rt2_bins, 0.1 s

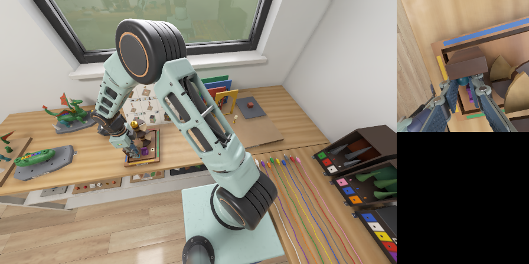R 352 399 849, -5 2 -100, 100 0 -5, 19. Base. Head -10 55. Camera -9 123 1480, 56 -10 -82, -17 -99 0

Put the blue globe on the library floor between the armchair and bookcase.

0 128 128 125 128 128 128 237 128 128 128 128 128
